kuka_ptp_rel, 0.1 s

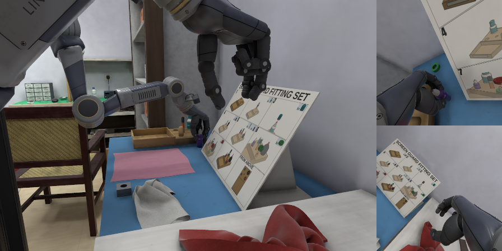R joints 92 50 -53 113 69 -86 -13, 418 -400 274, 20 4 -98, 96 17 20, 40, tips 15 19 124, 24 74 125, 6 74 125, -10 40 66, -21 39 59. L joints -50 30 58 84 -33 -64 12, 559 165 44, 0 0 -100, -94 -34 0, 17, tips 15 -32 124, 23 -65 125, 6 -63 125, -10 -40 63, -21 -39 57. Torso joints 625. Base. Camera 250 -722 310, 28 93 -23, 96 -28 0

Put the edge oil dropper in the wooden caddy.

R: GRIP(40.0)
L: GRIP(1.9)
L: SET_ring({ring_x 0.0, ring_y 0.1, ring_z -1.3})
